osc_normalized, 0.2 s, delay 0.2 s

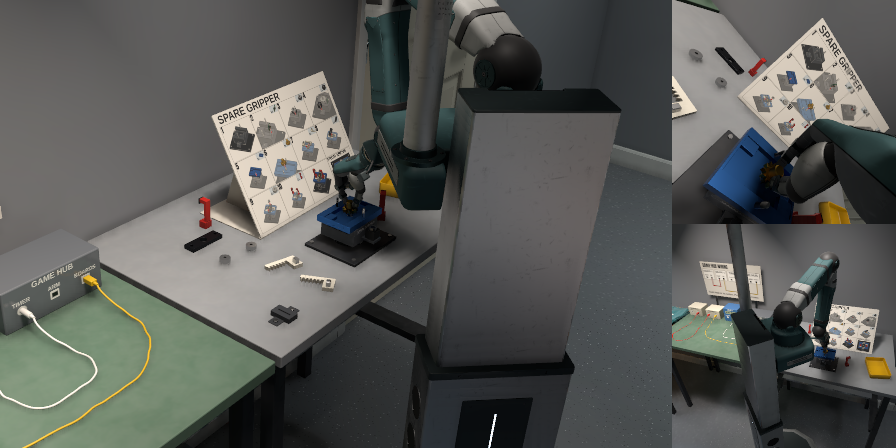R 408 190 105, 10 -12 -99, 77 63 1, 3, tips 12 34 124, 16 59 125, 7 45 63. Base. Camera -1306 515 1017, 86 -15 -49, -14 -99 6

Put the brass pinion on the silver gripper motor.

[0.000, 0.003, 0.001, -0.024, -0.032, 0.049, 1.00, 0.000, 0.000, 0.000, 0.000, 0.000, 0.000, 0.000, 0.000, 0.000, 0.000, 0.000, 0.000]
